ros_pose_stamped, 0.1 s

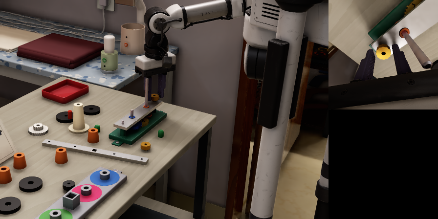R 635 -31 70, 1 0 -100, 19 98 0, 34. Base. Camera -397 1015 716, 62 -66 -43, -71 -70 4
pose: {position: {x: 0.6346, y: -0.0313, z: 0.0698}, orientation: {x: 0.093, y: 0.996, z: 0.000, w: 0.003}}
gripper: {position: 0.0338}
base: {forward: 0.0000, left: 0.0000, turn_left: 0.000}

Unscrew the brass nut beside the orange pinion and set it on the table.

pose: {position: {x: 0.6347, y: -0.0313, z: 0.0698}, orientation: {x: 0.340, y: 0.941, z: 0.002, w: 0.000}}
